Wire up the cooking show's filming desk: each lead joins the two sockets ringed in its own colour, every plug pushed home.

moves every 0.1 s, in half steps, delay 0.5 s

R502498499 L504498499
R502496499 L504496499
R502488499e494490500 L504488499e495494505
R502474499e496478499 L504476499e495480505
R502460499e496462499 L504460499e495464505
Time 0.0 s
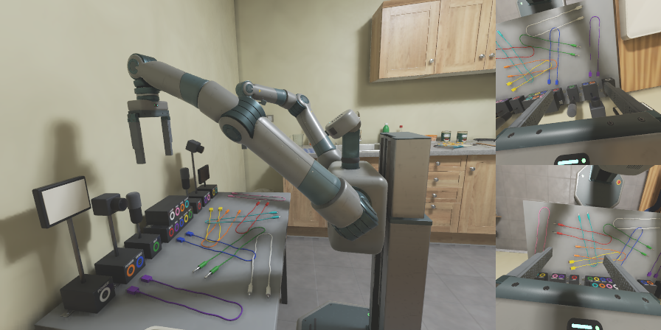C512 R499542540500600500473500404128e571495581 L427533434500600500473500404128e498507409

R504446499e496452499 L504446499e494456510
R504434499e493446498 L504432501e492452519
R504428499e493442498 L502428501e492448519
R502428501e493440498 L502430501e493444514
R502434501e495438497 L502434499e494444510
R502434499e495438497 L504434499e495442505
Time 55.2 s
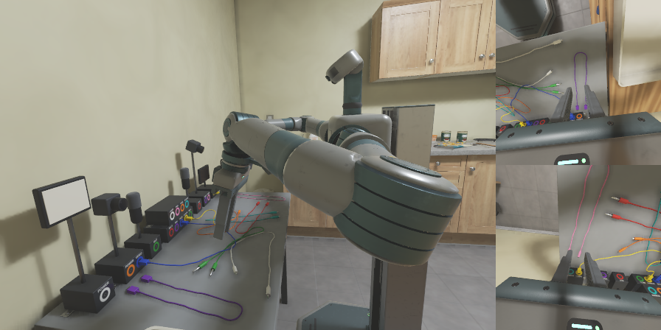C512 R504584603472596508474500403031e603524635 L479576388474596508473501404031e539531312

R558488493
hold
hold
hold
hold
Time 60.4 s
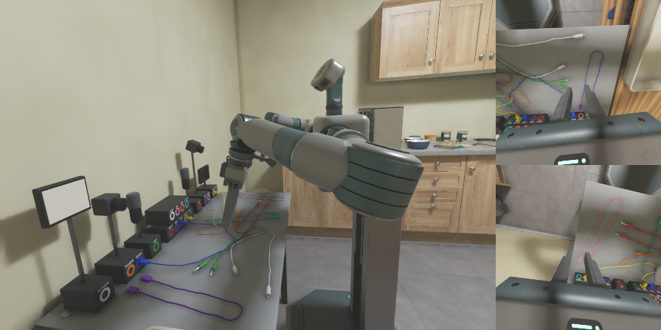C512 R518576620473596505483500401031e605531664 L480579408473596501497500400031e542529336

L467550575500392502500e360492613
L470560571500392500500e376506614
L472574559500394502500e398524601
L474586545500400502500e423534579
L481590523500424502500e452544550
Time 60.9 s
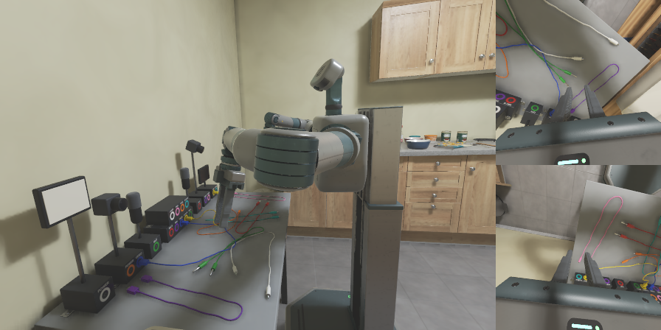C512 R518576620473596505483500401031e605531664 L473587423477596486552500415031e516523349

L488584506500450502500
L494558494
hold
L502512496
hold
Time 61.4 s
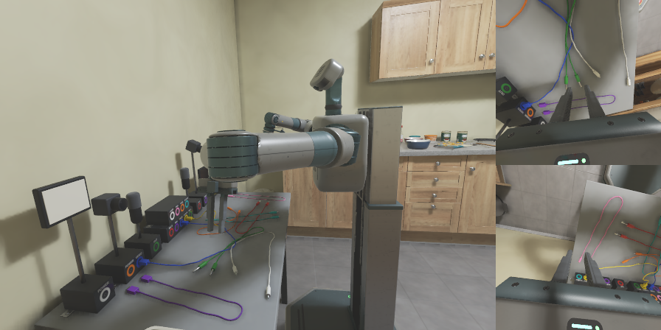C512 R518577620473596504483500401031e605531664 L467602436493596473596499474031e490526372

hold
hold
hold
hold
hold
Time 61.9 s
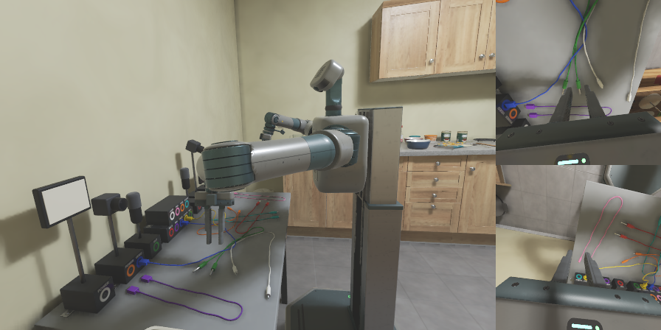C512 R518576620473596504483500401031e605532664 L466610435496596472599500484031e489530373

L498526488502498500500
L495552478
L495574470
L497578472
L499568476
L499554482
L500540486
L500528490
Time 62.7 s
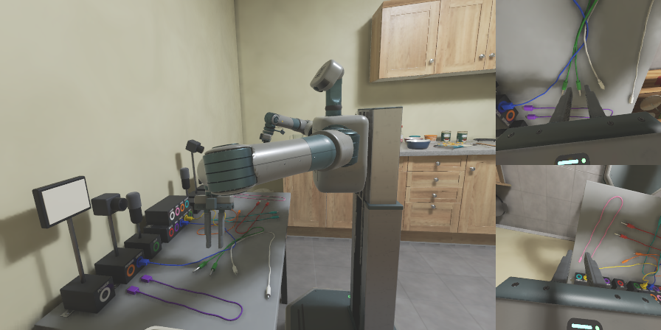C512 R518577620473596504483500401031e605532664 L465616433496596473599500485031e490533371

hold
hold
hold
hold
L502500500500500500469
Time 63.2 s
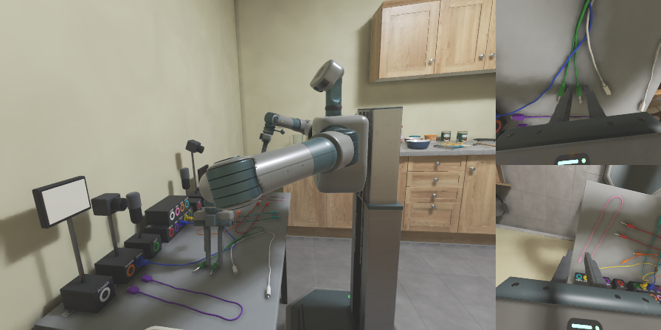C512 R518576620473596504483500401031e605532664 L465627429496596473599500485031e492539369

hold
hold
hold
hold
hold
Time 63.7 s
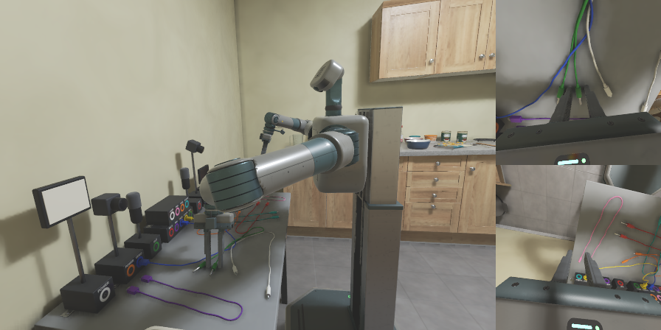C512 R518577620473596504483500401031e605532664 L465628429496596473599500485013e492539369

L502492500
L500464500500502500500e500478498
L498430500500510500500e504456490
L492398504500534500500
L484386509500564500500
L463396523500588500500
L443418534500600500500
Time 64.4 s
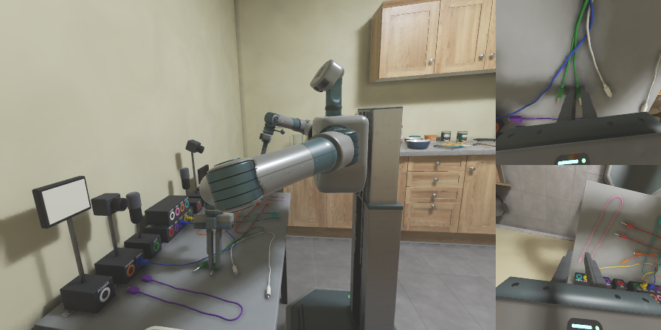C512 R518577620473596504483500401031e605532664 L465628429496596473599500485012e492539369

L424452545500606500500
L414480551500608500500e490484512
L410500555500610500500
L408512557500610500500
L406520557502610502500
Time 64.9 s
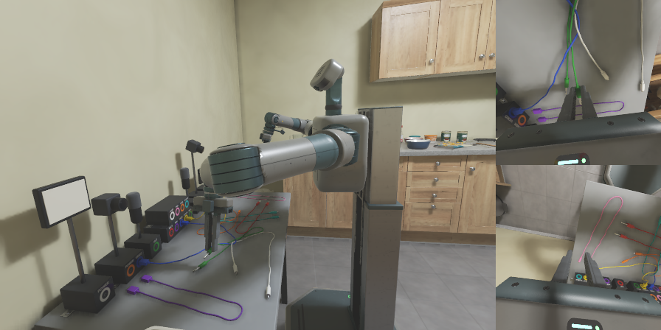C512 R518576620473596504483500401031e605531664 L461609431487596476588500453012e494528367

L404530557502608502500
L400548553502594502500
L400566547502576502500e466532543
L409570537500550502500e462532551
L425564525
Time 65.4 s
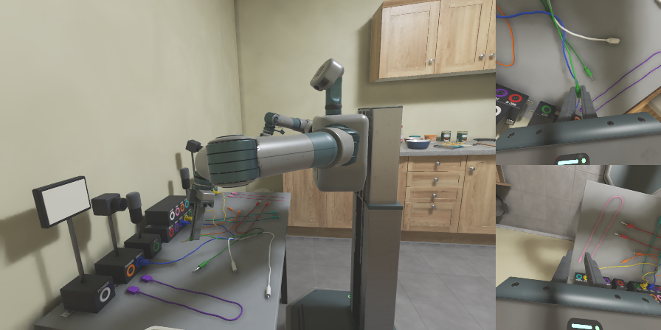C512 R518576620473596504483500401031e605531664 L445607442476597490535499406012e491527370

L450542512
hold
L492508500
hold
hold
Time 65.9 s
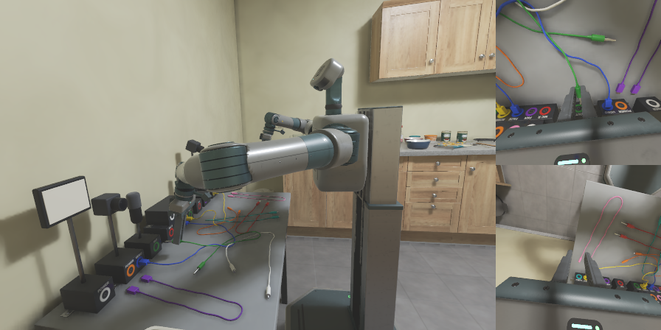C512 R518577620473596504483500401031e605531664 L427616450475597504484500401012e487531376

hold
hold
hold
hold
L496498502502502502500
